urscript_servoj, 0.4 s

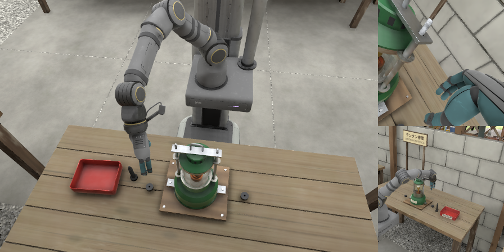R joints 61 38 53 82 -11 42 -32, 572 -145 207, -1 1 -100, 96 28 0, 36, tips 12 15 105, 18 64 106, 3 64 106. Torso joints 475. Base. Camera 907 44 868, -59 -11 -80, -15 99 -2
servoj([1.0614, 0.6709, 0.9305, 1.4371, -0.1961, 0.7281, -0.5634])
rq_move(141)
set_thumb([0.012, 0.015, 0.105])
set_index([0.018, 0.064, 0.106])
set_middle([0.003, 0.064, 0.106])
set_torso([0.475])
set_base([0.000, 0.000, 0.0000])

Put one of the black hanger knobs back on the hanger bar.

servoj([1.0567, 0.8909, 0.8505, 1.4871, -0.2639, 0.5306, -0.7160])
set_thumb([0.013, 0.015, 0.105])
set_base([0.000, 0.000, -0.0002])
